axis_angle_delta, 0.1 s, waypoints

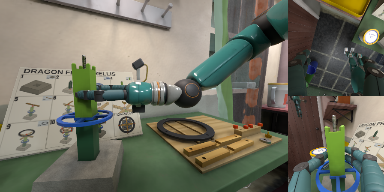R 456 -124 207, 60 80 0, 80 -60 0, 36, tips 0 -26 145, 12 27 147, -12 27 147. L 443 417 428, 0 0 -100, 0 -100 0, 126, tips 0 75 145, 12 -74 147, -12 -74 147. Base. Head -40 6. Camera 178 -59 228, 76 -64 -10, -64 -76 0

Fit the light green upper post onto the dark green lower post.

right position: -0.1 0.0 0.0; rotation: -0.96 0.14 0.23 0.1; gripper: 3.9; thumb: 0.0 -0.1 0.0; index: 0.0 0.1 0.0; middle: 0.0 0.1 0.0
left position: 0.0 0.0 0.0; rotation: 0.89 -0.04 0.45 0.1
base: 0.0 0.0 0.0
head: 0.4 0.0
